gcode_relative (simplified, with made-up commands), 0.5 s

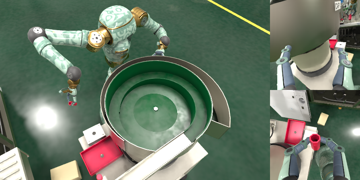R 175 -455 335, 9 -45 -89, -100 -6 -6, 14, tips 0 -12 96, 0 12 96. L 301 56 375, 40 -91 -7, -87 -35 -35, 83, tips 0 50 96, 0 -49 97. Camera 768 -566 1119, -43 41 -80, 70 72 -1

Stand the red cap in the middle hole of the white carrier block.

T1 G91 G1 X20.5 Y-12.8 Z-110.6 A-10.8 B0.6 C-7.4 S0.3
T2 G91 G1 X0.0 Y0.1 Z0.0
